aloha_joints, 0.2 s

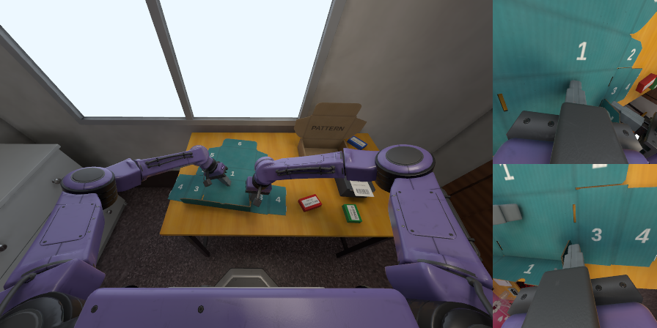R joints 92 25 62 99 -74 -60 89, 456 -26 802, 3 20 -98, -1 -98 -20, 0. L joints 79 32 71 73 -44 -59 31, 542 90 775, -8 -50 -86, -14 -85 51, 0. Torso joints 748. Base. Head 0 52. Camera 121 0 1457, 62 0 -79, 0 -100 0
[1.374, 0.563, 1.243, 1.278, -0.761, -1.026, 0.543, 0.00, 1.606, 0.441, 1.082, 1.731, -1.292, -1.047, 1.562, 0.00, 0.748, 0.000, 0.000, 0.000, 0.002, 0.906]

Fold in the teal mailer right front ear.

[1.343, 0.535, 1.241, 1.232, -0.761, -1.023, 0.518, 0.00, 1.560, 0.326, 1.085, 1.647, -1.312, -1.023, 1.727, 0.00, 0.749, 0.000, 0.000, 0.000, 0.002, 0.906]
